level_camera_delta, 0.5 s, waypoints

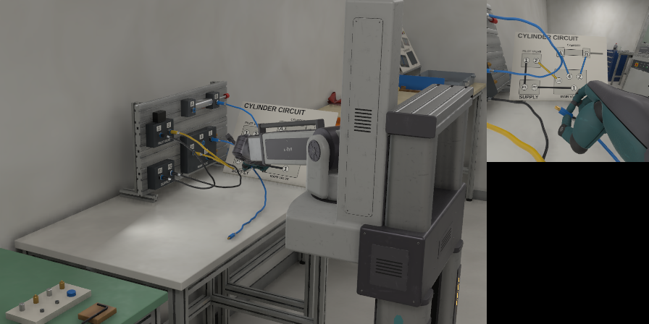R 29 715 2474, -27 77 57, 77 -18 61, 0, tips 18 37 104, 20 56 103, 7 33 70, -8 29 64, -17 31 56. Base. Camera 809, 0 27 96, 100 0 0

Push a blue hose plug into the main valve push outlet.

R452475571502462489501t502516488i503484489m500500499r500500499l500500500 B500500500
